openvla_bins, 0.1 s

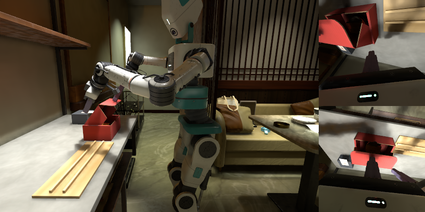R -251 -39 994, -51 84 18, 0 21 -98, 0. L -362 20 862, -52 67 53, -6 59 -80, 0. Base. Camera 373, 1 -98 -21

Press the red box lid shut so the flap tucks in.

128 128 128 128 128 128 3 123 128 140 135 134 118 3 128 128 128
